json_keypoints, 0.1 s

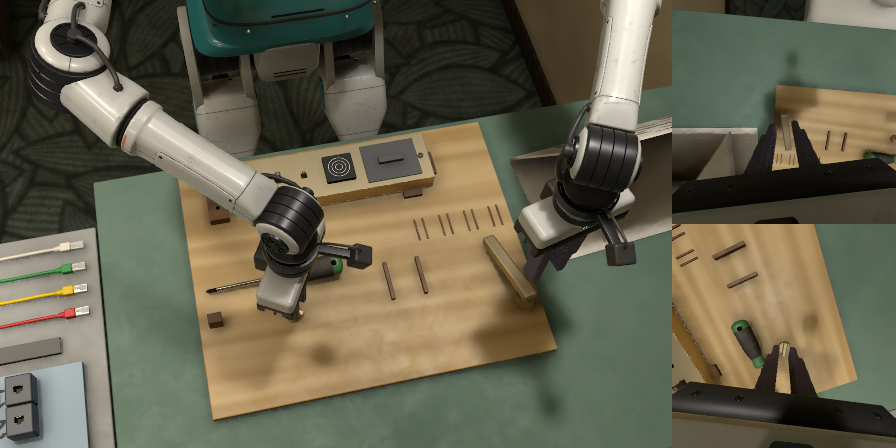R 557 -87 856, 0 0 -100, 86 -50 0, 18. L 603 246 944, 3 1 -100, 23 -97 0, 29. Base. Camera 957 -140 1904, -43 12 -89, 21 98 3
{"right": {"points": [557.3, -87.1, 976.1, 541.0, -77.9, 856.1, 573.6, -96.9, 856.1]}, "left": {"points": [599.5, 244.6, 1063.8, 609.1, 222.0, 943.8, 597.7, 269.6, 943.9]}, "base": [0.0, 0.0, 0.000]}

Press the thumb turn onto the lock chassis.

{"right": {"points": [557.2, -87.3, 964.4, 541.2, -78.0, 844.3, 573.9, -96.9, 844.4]}, "left": {"points": [599.3, 244.5, 1063.8, 608.9, 221.8, 943.8, 597.6, 269.4, 943.9]}}
